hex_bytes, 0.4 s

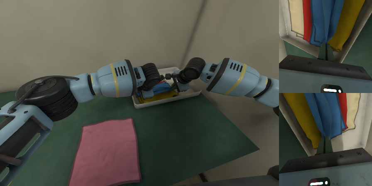R 207 400 442, -12 91 41, -22 -42 88, 2. L 20 401 390, -10 91 39, 24 41 -88, 4. Base. Head -5 45. Camera 447, 0 71 71, 100 0 0

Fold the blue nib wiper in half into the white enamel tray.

7FD81D8537D67FF7FBFDB8037E684E8307F87FAF93800800800800800
